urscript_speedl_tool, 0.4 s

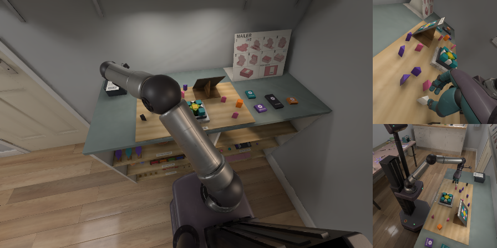R -198 507 505, 1 100 1, 100 -1 6, 17, tips 15 31 124, 24 62 125, 6 63 125, -10 40 66, -21 39 60. Base. Head -12 54. Camera 1417, 0 81 58, 100 0 0

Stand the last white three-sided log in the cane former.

speedl(in_tool([0.000, -0.002, 0.014, 0.01, 0.00, 0.06]), a=5)
rq_move(211)
set_thumb([0.000, 0.000, 0.000])
set_index([0.000, 0.000, 0.000])
set_middle([0.000, 0.000, 0.000])
set_ring([0.000, 0.000, 0.000])
set_little([0.000, 0.000, 0.000])
set_base([0.000, 0.000, 0.000])
set_head([0.00, 0.00])
